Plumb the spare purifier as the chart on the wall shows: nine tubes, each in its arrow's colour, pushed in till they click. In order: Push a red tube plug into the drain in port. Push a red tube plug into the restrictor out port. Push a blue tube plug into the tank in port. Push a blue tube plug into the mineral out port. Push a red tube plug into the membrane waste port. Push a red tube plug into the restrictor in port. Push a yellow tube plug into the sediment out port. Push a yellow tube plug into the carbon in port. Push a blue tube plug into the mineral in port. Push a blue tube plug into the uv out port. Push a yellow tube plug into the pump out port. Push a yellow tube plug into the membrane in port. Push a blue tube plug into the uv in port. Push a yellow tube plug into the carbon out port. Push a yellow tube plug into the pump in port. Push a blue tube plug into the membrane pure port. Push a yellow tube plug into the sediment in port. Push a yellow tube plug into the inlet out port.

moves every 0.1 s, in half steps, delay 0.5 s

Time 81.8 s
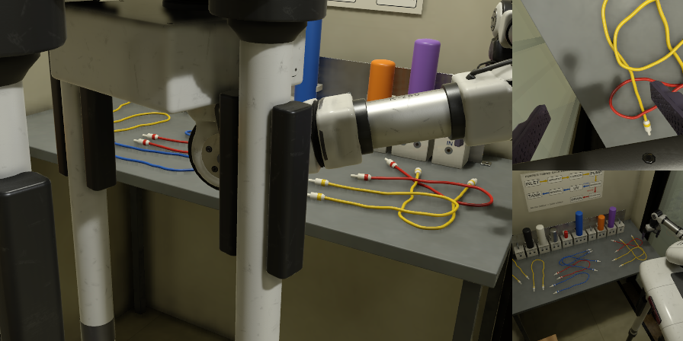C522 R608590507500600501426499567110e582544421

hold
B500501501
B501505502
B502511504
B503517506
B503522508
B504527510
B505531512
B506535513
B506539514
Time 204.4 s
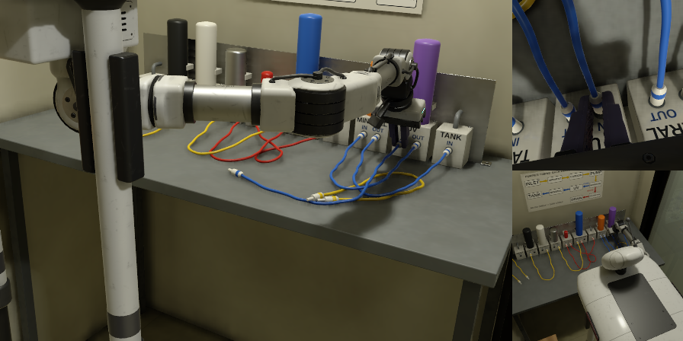C522 R589613586525588541414500551012e525566487

R499500498
R498500497e498498478
Re499496491
hold
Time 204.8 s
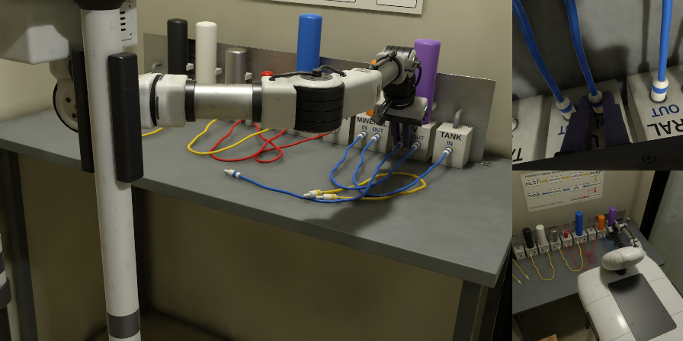C522 R590613588523589540414500551012e525566490

hold
R496500498501500502513
hold
hold
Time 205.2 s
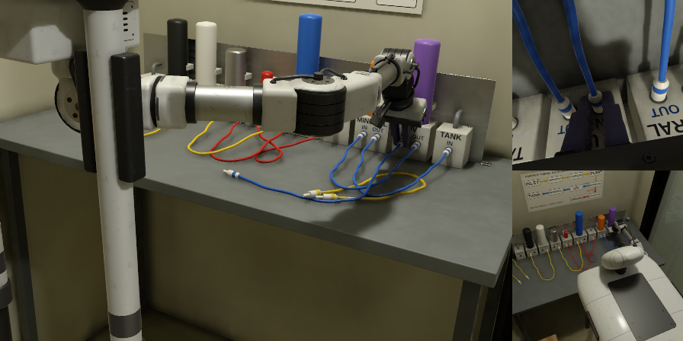C522 R590613588526587543414501551012e525566487

hold
hold
hold
R500498500
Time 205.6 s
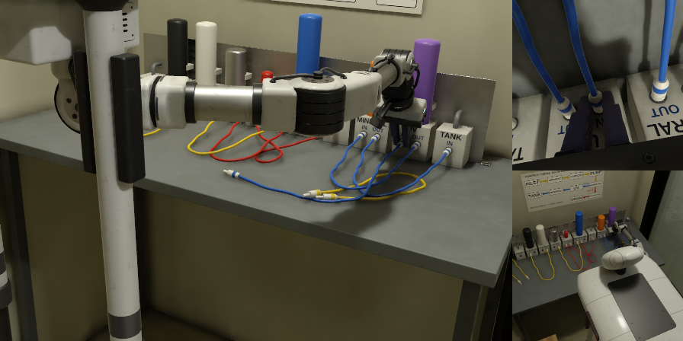C522 R590613588526586543414500551012e525566486

R495486491500494500500
R487474482500486500500
R476472468500470500500
R464478456500452500505
R458490448500438500500e494514450
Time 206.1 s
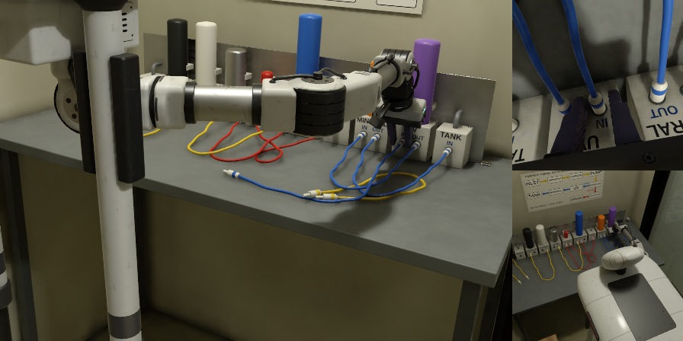C522 R589613587525587543414500551025e525566486

R454496446500430500500
R454500446498426501500
R453502444499426503500
R453502444499426503500e496516489
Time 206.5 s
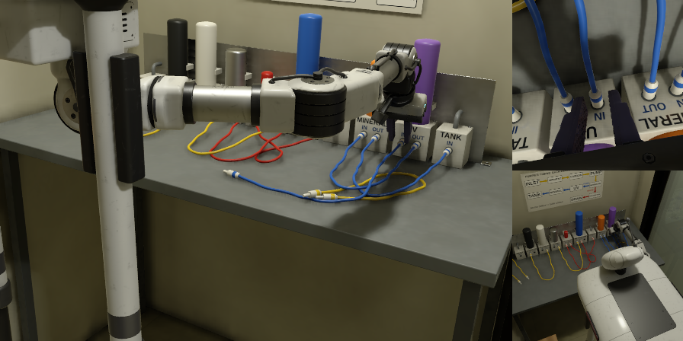C522 R585608582519587546407500537025e524566479

R451500445500426500500e499508494
R452500447500426500500
R453502444498426501500e499502503
R453502444498426501500e503492505
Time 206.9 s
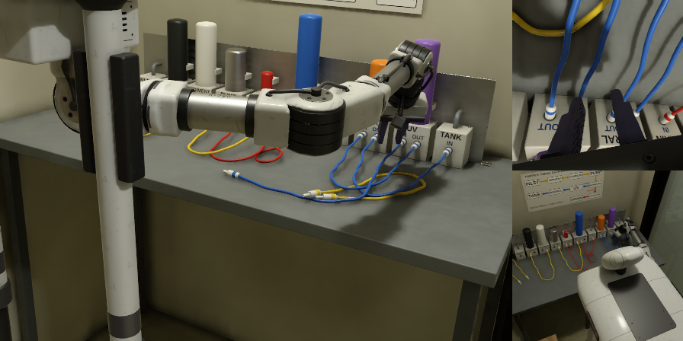C522 R576607571494587549401501488030e523571472

R453500444498426501500e503490505
R453500444498426501500e500486500
R452496447498426501500e500458496
R453500444498426501500
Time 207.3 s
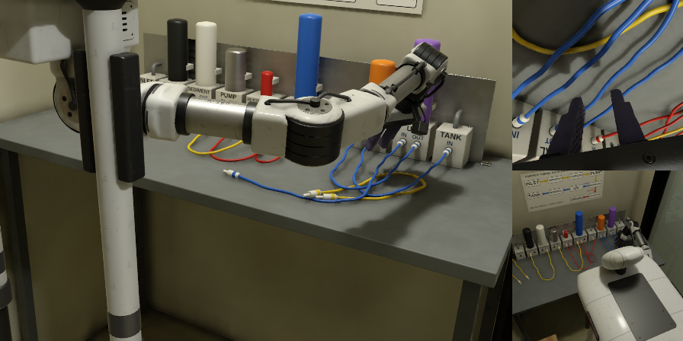C522 R566607560470587540421501439030e523572471

R453500444498426501500
R454500446501426502500
R454500446501426502500
R456500450498432501500
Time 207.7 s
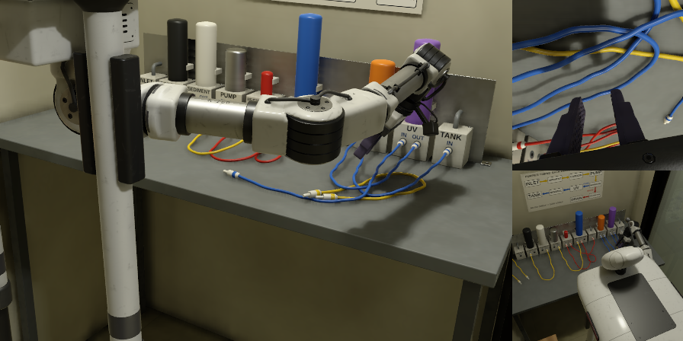C522 R556607548454587519463500407030e523568471

R462502455498440501500e478346487
R472506468500458500500e480358493
R482506474500476500500e485424495
R491506489501488502500e494484494
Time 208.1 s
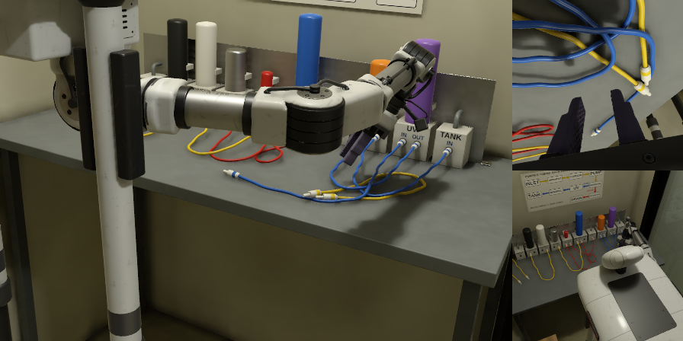C522 R546607537451587493515500401030e522567468

R499504498
hold
hold
R510508508496498505489e510502520
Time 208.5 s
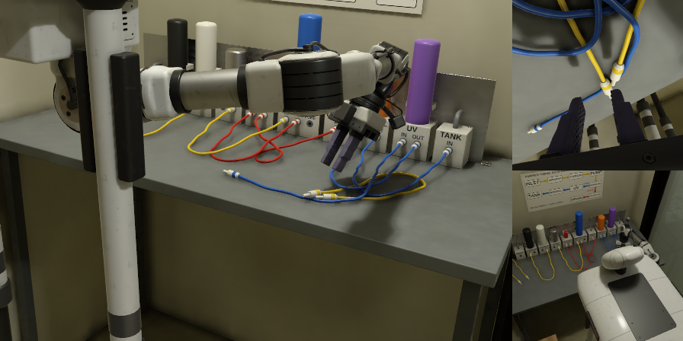C522 R539608529457587475550499414030e519548465

R515518514493494509500e516496546
R516532516495494508500e513496546
R513540511e509508530
R503538501e504512507
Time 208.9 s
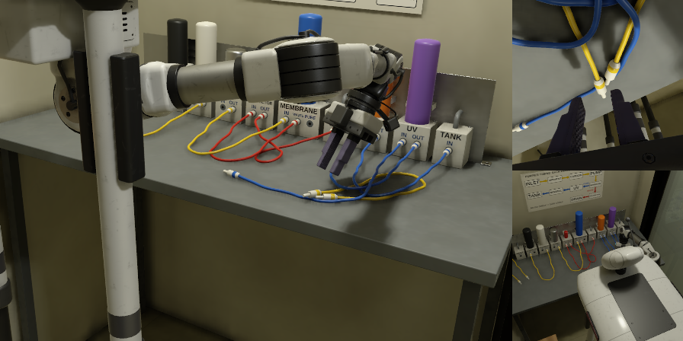C522 R538609528457586474553500415030e519547465

R490536494
R486528492
R488520491
R493510488
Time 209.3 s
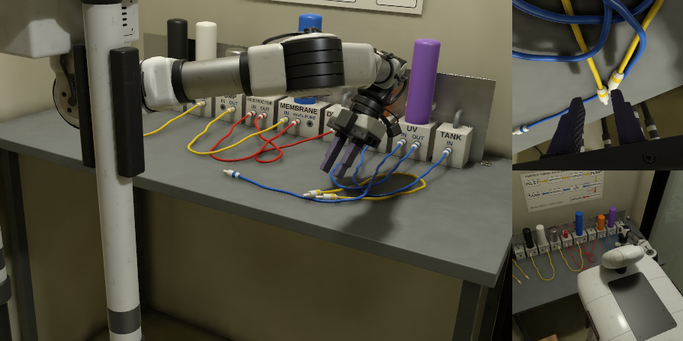C522 R540612530454584470555500417026e521547472

R494504485
R485500483
R475500482
R470498481e490486476
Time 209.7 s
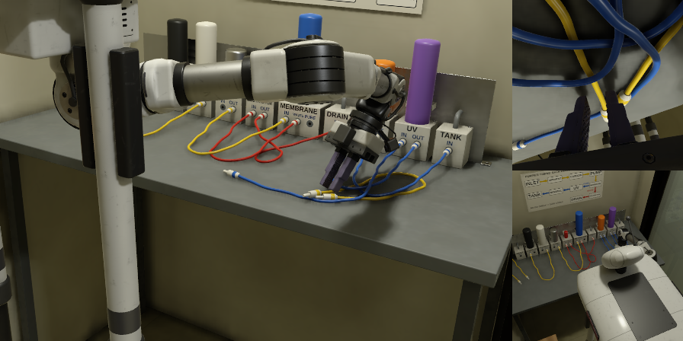C522 R539620530454584470555500417019e522550471

R473496481
R484496489
hold
R500500500
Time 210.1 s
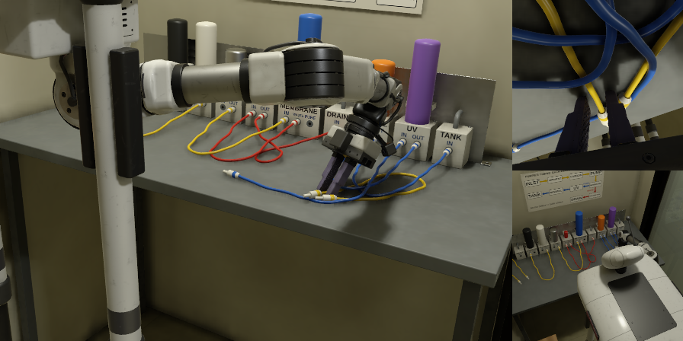C522 R537621527455584470555500417019e520550467

R500500500500500500481
hold
hold
hold
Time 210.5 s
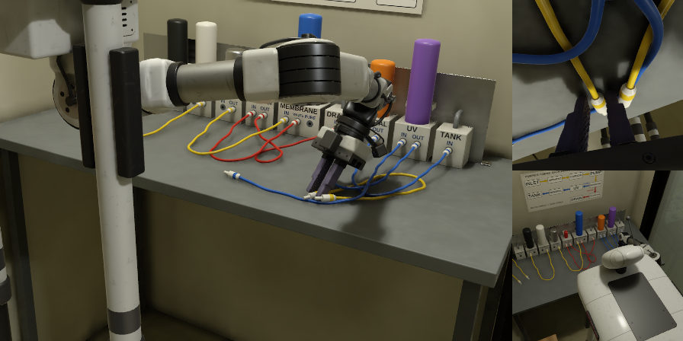C522 R532621524455584470555500417019e519548464

hold
hold
hold
hold
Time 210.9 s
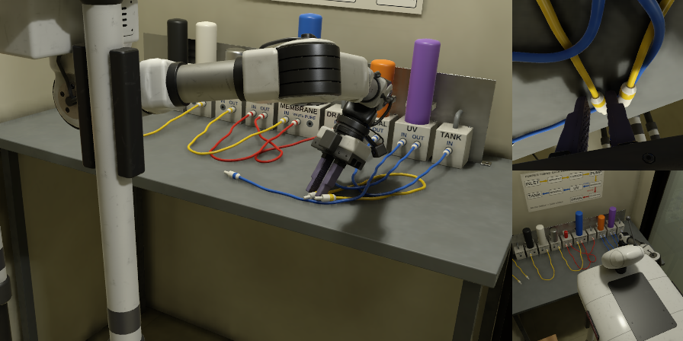C522 R532621524455584470555500417014e519548464

R500488500
R499472503
R493448511500506500500e494472501
R482432525500516500500e490458503
R464422549500530500500
R448420573500542500500
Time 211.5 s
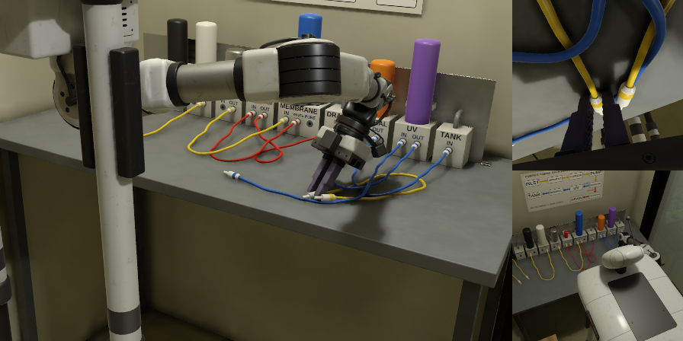C522 R532620524455584470555500417012e519548464

R436422592500552500500
R431424602502558499500e499486510
R426434607502560499500e505508509
R425450605502560499500e511528507
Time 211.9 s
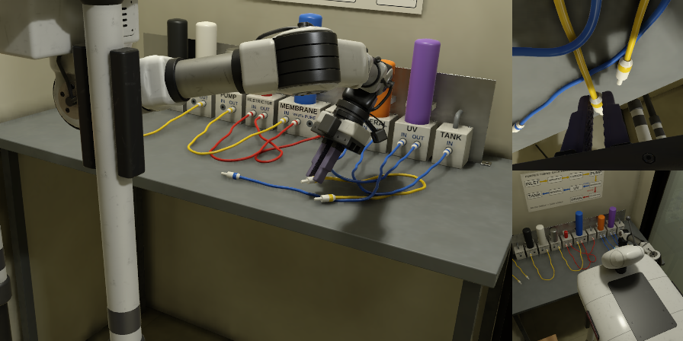C522 R530609527453584473549500413012e517541464

R427474604500560500500e514528515
R428490606500560500500e513522518
R426500607502560499500
R426502607502560499500e509500534
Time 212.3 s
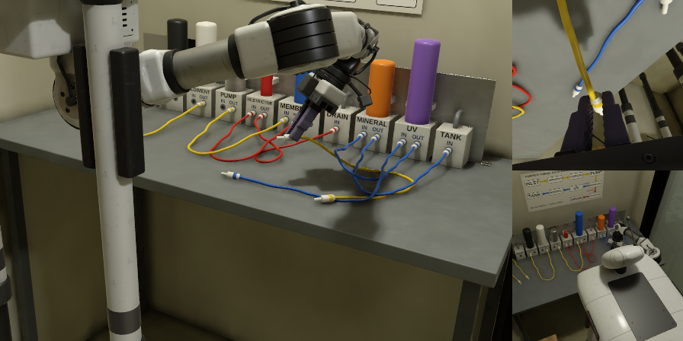C522 R517593547447585493513500401012e517537467

R426502607502560499500e505484544
R428502606501560497500e502476555
R428502606501560497500e502476566
R428500606501560497500e504488581
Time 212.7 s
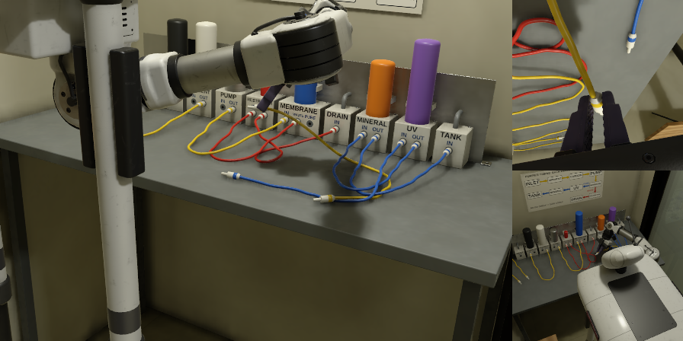C522 R503588566448585512476499403012e519541470

R428500606502560499500e504500600
R426500607502560499500e499502615
R427500609502562499500e488498628
R427504609501562497500e477508644
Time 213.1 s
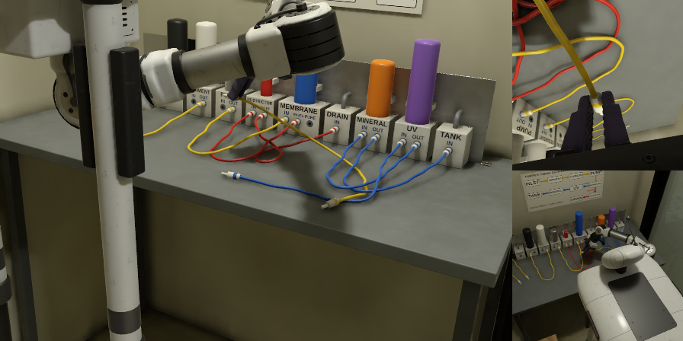C522 R486588590461586534434499425012e520537483

R431514611501560497500e461512654
R433528614501560497500e446516658
R434544619500560500500e425512659
R435558621500560500500
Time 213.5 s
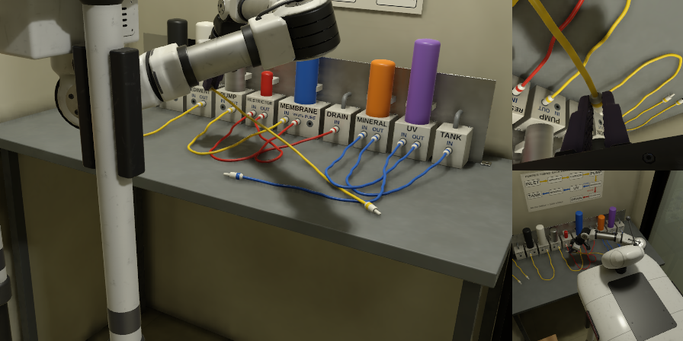C522 R471588612479586547409499460012e520536506

R439564620501560497500
R444564613501556497500e381532632
R456564594501544497500e395538600
R472560570501532497500e418540570
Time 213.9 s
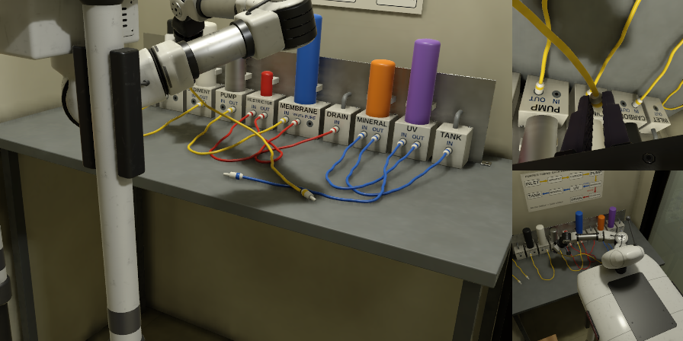C522 R457592635501587550400500502012e509539538

R488548542501518497500e453532538
R499532522
R504516507
hold
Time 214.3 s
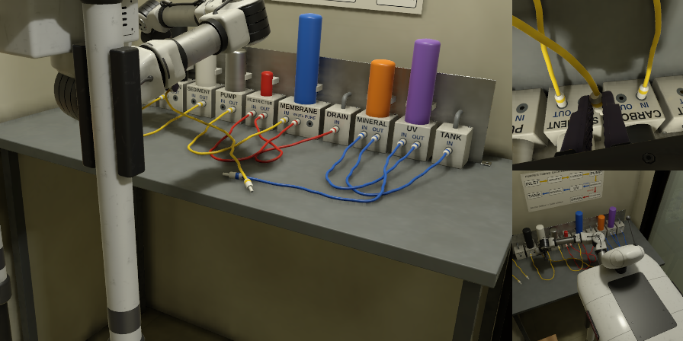C522 R444604659520587545409500541012e486545565

hold
hold
hold
hold
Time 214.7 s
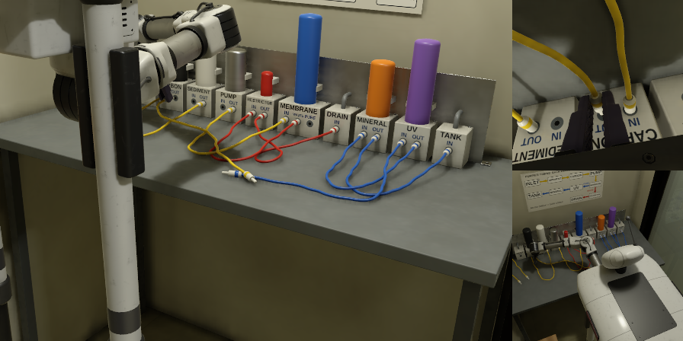C522 R441613667526587543414500551012e480550570

R500500504
R502500508
R504500511
R507500512
R508500514
R511500519
R518500531
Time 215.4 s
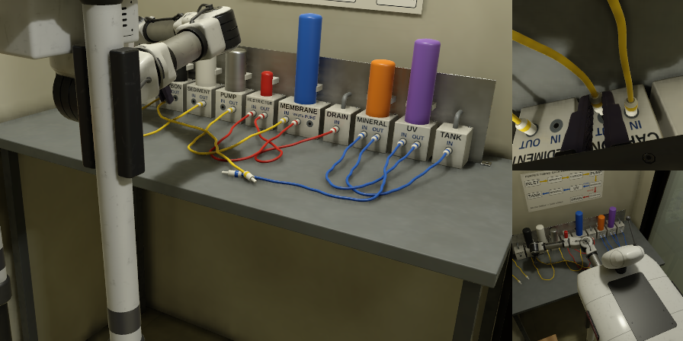C522 R442613667526587543414501551012e480550570

R525502541
R528504544
R521506534
R520502530
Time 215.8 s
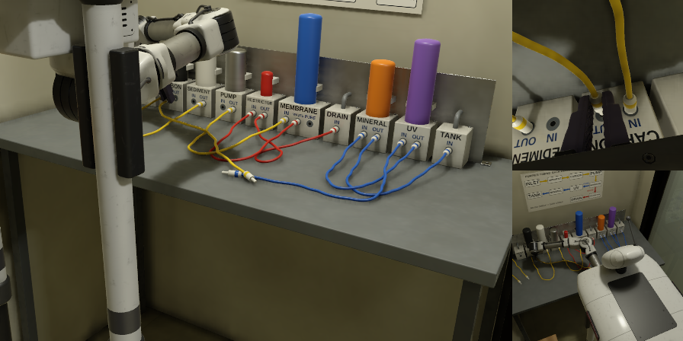C522 R442613668525587541414501551012e478551571

R518502526
R508502509e507492496
R499502494e513486490
R498502492
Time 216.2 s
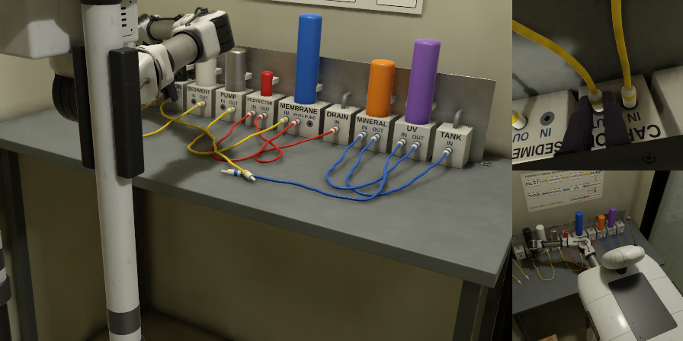C522 R444613672525588540414501551013e476553572

hold
hold
R498500492498502501513
hold
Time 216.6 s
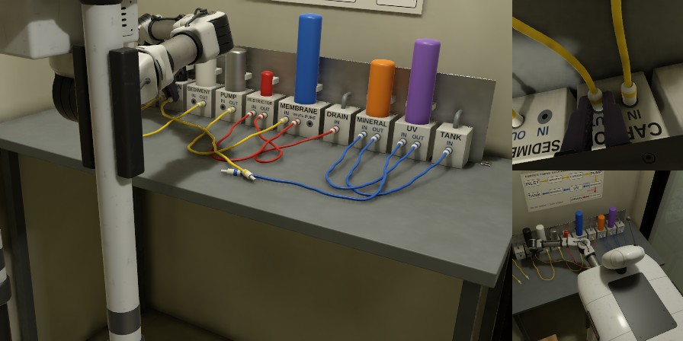C522 R445613673525587542414501551012e478551572

hold
hold
hold
R500500500500500500500
R500500500
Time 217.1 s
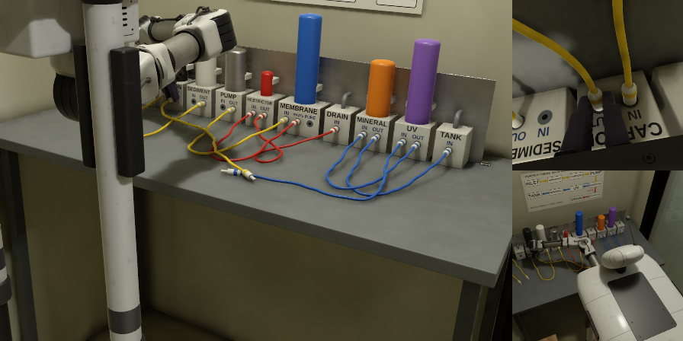C522 R445613673526586543414500551012e478551571

R503486486500504500500
R509470469500510500500
R527462440500522500500
R544464413500534500505e547456458
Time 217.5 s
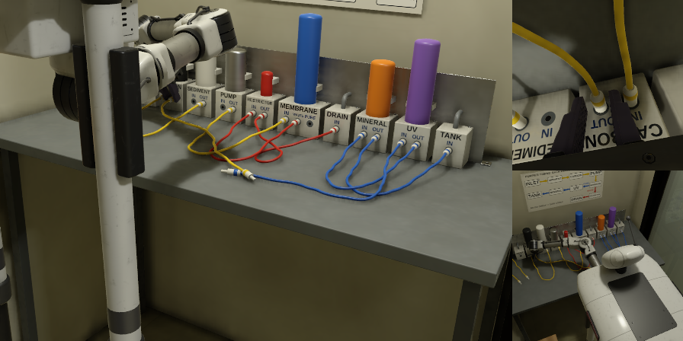C522 R445613672526587543414500551025e478551571

R561476396500544500500e554456449
R572490387500548500500e556464446
R576498385500550500500e557474443
R577500384498552501500e553476440
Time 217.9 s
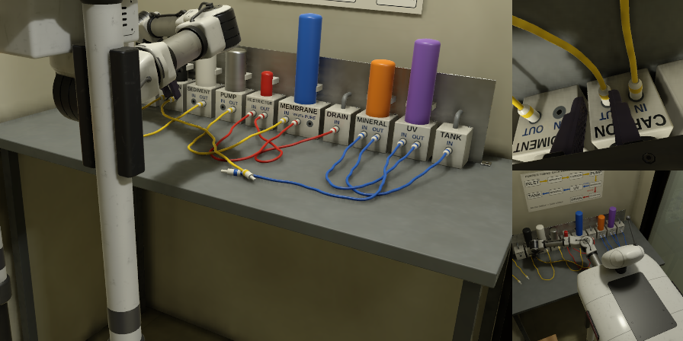C522 R447608665529587541418500558025e482547568

R577500384497552499500e549478438
R577500384497552499500e547480435
R577500384500552500500e547482430
R577500384500552500500e545484427
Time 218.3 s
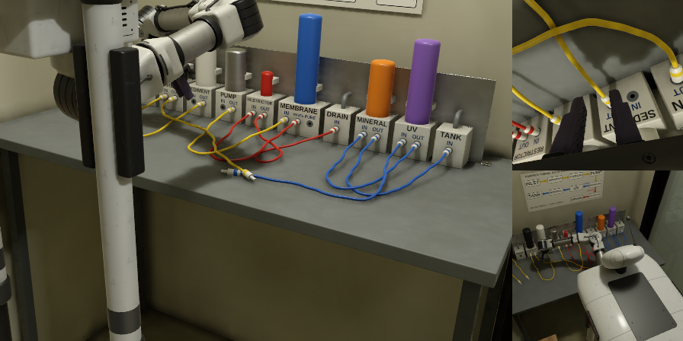C522 R461605643540586530441499581030e494539556

R576500382498552501500e541486424
R575500383498552501500e538486419
R577500384500552500500e535486414
R577500384499552498500e532488409
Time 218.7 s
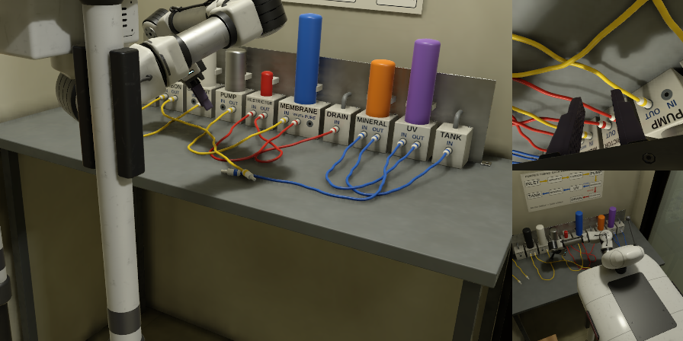C522 R476605619548587513474499597030e504535543

R577500384497552499500e527490405
R576500385498552501500e522490401
R576500385500552500500e516490397
R575500383500550500500e509492394
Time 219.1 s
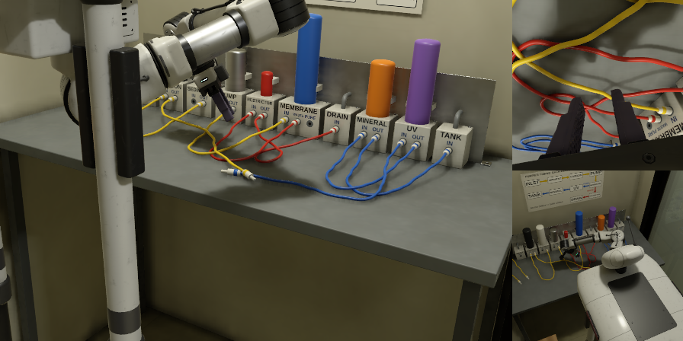C522 R490605597550587497506500600030e511533530

R576500385498550501500e503494396
R574500386498550501500e498496399
R570500391499548498500e492496405
R564500401499544498500e487498417
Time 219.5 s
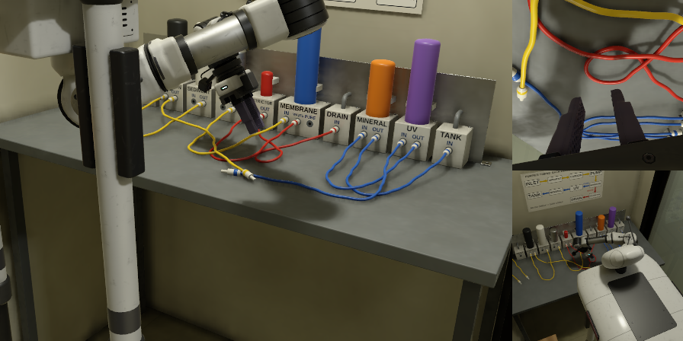C522 R506605573545587479542500591030e517530510

R549500426499532498500e487498440
R532500453500520500500
R514500477500510500500
hold
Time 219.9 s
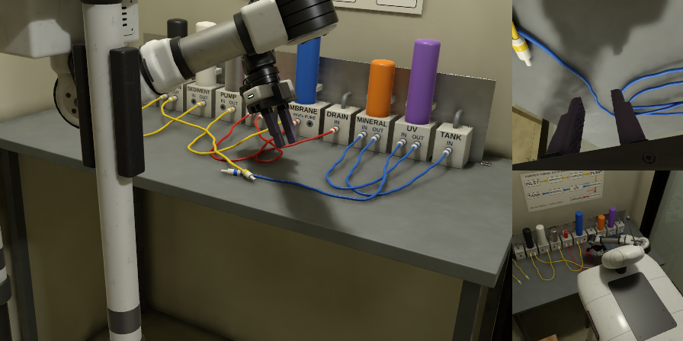C522 R523605547533587463574500567030e517529482

hold
hold
hold
hold
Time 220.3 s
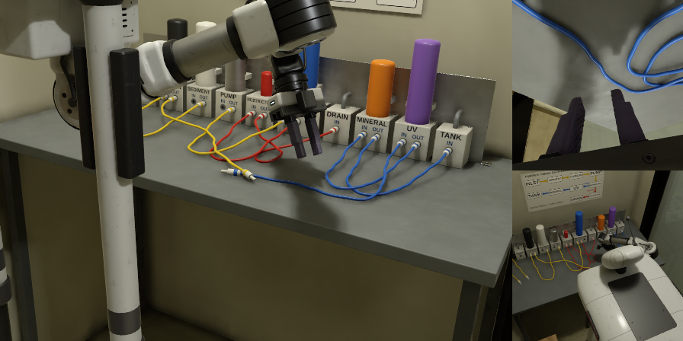C522 R531605535527587458585500553030e515529473

Re507516496
Re511528496
hold
hold
hold
